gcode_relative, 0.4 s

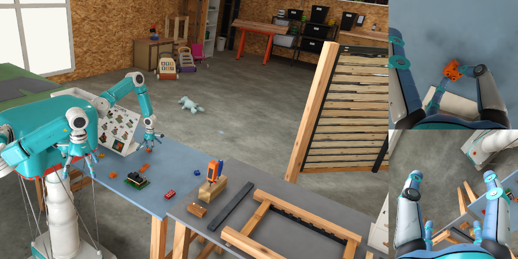R 458 -155 422, 0 0 -100, 0 100 0, 126, tips 0 -73 123, 72 0 123, 0 72 123, -72 0 123. L 109 630 30, 1 0 -100, 96 -27 1, 23, tips 0 18 123, 96 0 109, 0 -18 123, -96 0 108. Base. Camera 1319 -739 1129, -47 76 -45, 82 57 10

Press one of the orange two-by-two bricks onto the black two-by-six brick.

T2 G91 G1 X-0.7 Y0.0 Z-2.2 A0.0 B0.0 C0.0 S19.9
T2 M100 (thumb) 0.0 -4.1 0.6
